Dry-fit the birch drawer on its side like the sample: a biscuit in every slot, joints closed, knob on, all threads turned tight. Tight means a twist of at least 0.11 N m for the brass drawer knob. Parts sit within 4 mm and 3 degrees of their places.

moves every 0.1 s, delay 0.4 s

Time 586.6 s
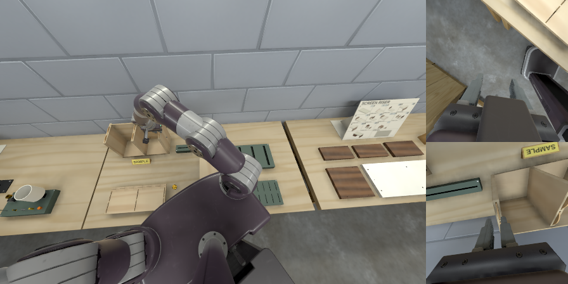C560 R420678370497594534400500491018e464575323 L383675211483598494586518547060e410551219 E466560

R516490499499499500500 L500506514503501508500
R532490497498497499500 L501512520509498509500
R552489495497495498500e513485501 L502519528517494509500e492524493
R566488494496494497500e535467504 L506522533527488507500
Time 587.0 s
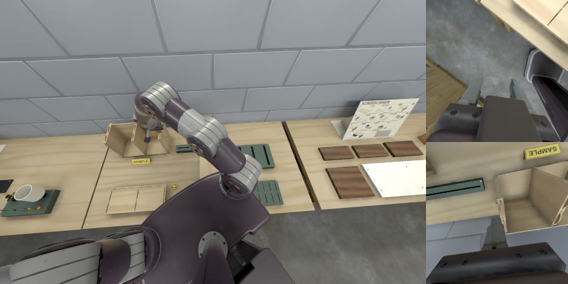C560 R423677370497595532401501490000e466572323 L383677213477597494586523546060e410553220 E466560

R572486494495493497500 L510521534534483504500
R573486493495493497500 L514520533539480499500
R572488493495493497500 L515520532541479495500
R572487493495493497500 L518519531542480491500
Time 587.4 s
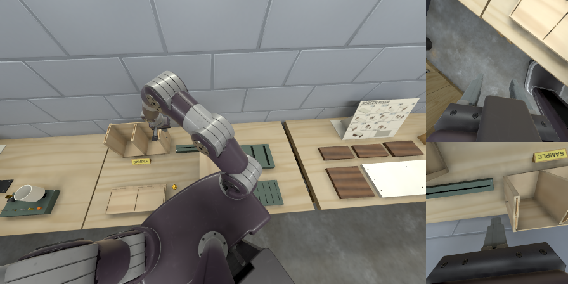C560 R436672369497595530401501486000e473563323 L383682221466594504581527552060e407559220 E466560

R573486494495493497500 L522519530542482488500
R573487494495493497500 L526519529542484486500
R572487494495493497500 L529520529542487483500
R571487494495493497500 L532521531541491480500
